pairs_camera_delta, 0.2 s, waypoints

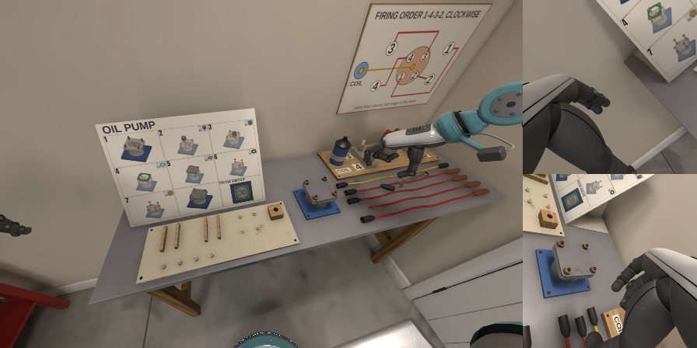R 325 -12 465, 1 71 70, -80 -42 43, 40, tips 15 9 115, 15 84 117, 7 44 74. L -473 154 313, 0 71 70, 25 68 -69, 96, tips 15 12 123, 21 -106 124, 4 -106 125. Base. Head -14 44. Camera 479, 0 -71 -70

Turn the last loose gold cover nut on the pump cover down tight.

done
